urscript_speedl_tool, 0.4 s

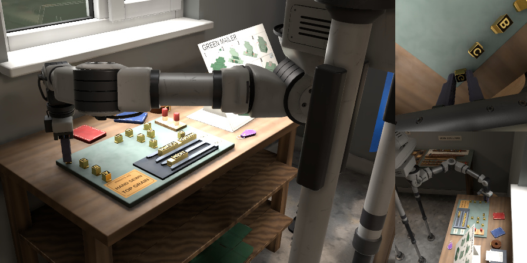R -334 577 1026, 0 100 1, 26 1 -97, 21. Base. Camera 618, 1 44 90, 100 -3 0

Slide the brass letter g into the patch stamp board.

speedl(in_tool([0.010, 0.003, -0.017, 0.00, 0.00, -0.02]), a=5)
rq_move(255)
set_base([0.000, 0.000, 0.000])
